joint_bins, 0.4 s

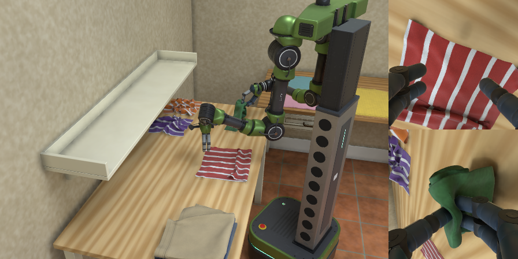R joints 19 -5 94 88 -76 89, 519 -149 97, 39 63 -67, -36 -57 -74, 2, tips 0 -8 142, 12 10 145, -12 11 145. L joints 47 -3 118 43 -111 104, 365 427 131, 0 1 -100, 70 -71 -1, 60, tips 0 39 145, 12 -38 147, -12 -38 147. Torso joints 678. Base. Camera -659 1669 1182, 57 -64 -51, -76 -65 -2

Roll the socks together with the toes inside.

141 128 120 130 114 119 0 128 128 128 128 128 128 128 128 128 128 128 128 128 128 128 122 128 128 128 128 128 128 128 128 128 128 128 128 128
